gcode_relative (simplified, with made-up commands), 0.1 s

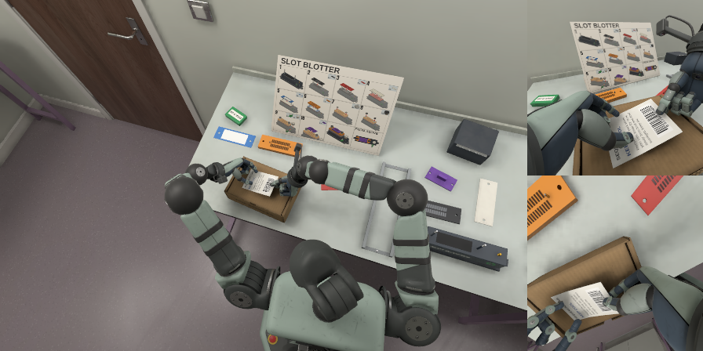R 413 213 105, -4 89 -45, -12 -45 -89, 0, tips 13 34 104, 14 43 105, 6 38 54, -8 35 49. L 435 294 106, -14 -71 -69, -98 18 3, 21, tips 12 -16 105, 12 -62 106, 6 -36 62, -8 -33 55. Base. Camera -6 47 1184, 38 18 -91, 20 -97 -11

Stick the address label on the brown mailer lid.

T2 G91 G1 X1.4 Y5.6 Z-2.8 A0.0 B0.0 C0.0 S21.0
